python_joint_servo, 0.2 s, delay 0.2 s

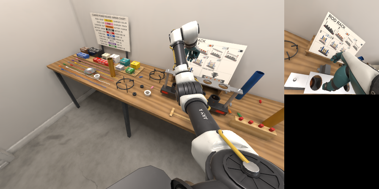R joints 66 34 57 -12 -99 41, 531 -618 315, -1 1 -100, 27 -96 -1, 80, tips 15 -1 125, 24 94 125, 7 95 126, -10 40 66, -21 39 59. Torso joints 345. Base. Head -28 42. Camera 85 -44 650, 63 -35 -70, -47 -88 2
arm.servo_j([1.159, 0.599, 0.997, -0.203, -1.728, 0.717])
arm.gripper.move(0.080)
arm.move_thumb(0.015, -0.001, 0.125)
arm.move_index(0.024, 0.094, 0.125)
arm.move_middle(0.007, 0.095, 0.126)
arm.move_ring(-0.010, 0.040, 0.066)
arm.move_little(-0.021, 0.039, 0.059)
torso.move(0.345)
base.move(0.000, 0.000, 0.000)
head.move(-0.487, 0.733)

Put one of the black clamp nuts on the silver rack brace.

arm.servo_j([1.156, 0.601, 1.002, -0.200, -1.731, 0.717])
arm.gripper.move(0.081)
arm.move_index(0.024, 0.095, 0.125)
arm.move_ring(-0.010, 0.040, 0.065)
base.move(0.083, 0.044, -0.080)
